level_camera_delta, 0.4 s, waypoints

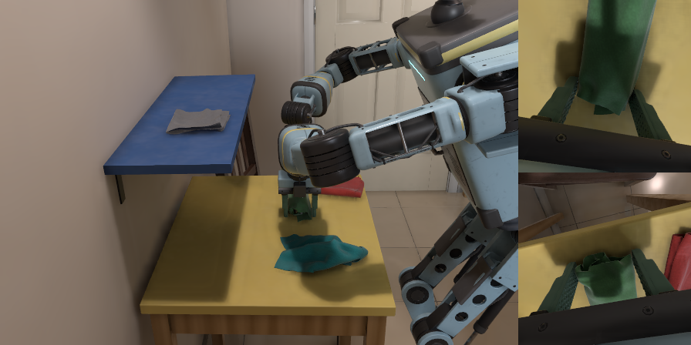R 86 703 1403, 0 100 0, 100 0 -7, 66. L 79 702 1191, 0 100 10, 100 0 -6, 65. Base. Camera 715, -2 44 90, 100 5 0

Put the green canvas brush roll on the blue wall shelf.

R498502500500500501490 L498502500501500501493 B500500500
